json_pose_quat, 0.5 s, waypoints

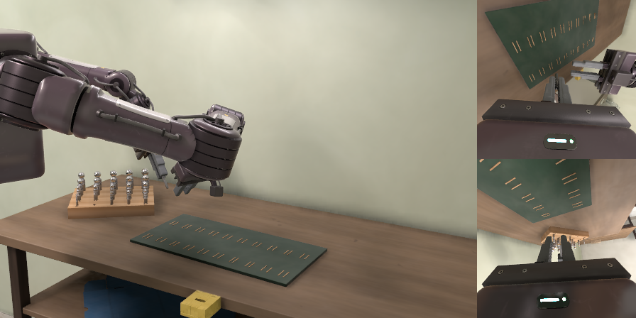R 518 20 141, 0 71 -71, -100 0 0, 16. L 510 110 166, 0 -66 -75, 0 -75 66, 6. Base. Camera -215 -1149 586, 60 76 -25, 79 -61 2
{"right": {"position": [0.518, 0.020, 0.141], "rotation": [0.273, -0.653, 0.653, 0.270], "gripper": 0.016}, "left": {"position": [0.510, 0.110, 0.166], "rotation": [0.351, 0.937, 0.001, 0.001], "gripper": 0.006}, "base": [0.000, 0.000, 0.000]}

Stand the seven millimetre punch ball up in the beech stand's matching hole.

{"right": {"position": [0.495, -0.030, 0.161], "rotation": [0.272, -0.654, 0.653, 0.268], "gripper": 0.075}, "left": {"position": [0.462, 0.219, 0.153], "rotation": [0.181, 0.983, -0.001, -0.002], "gripper": 0.000}}
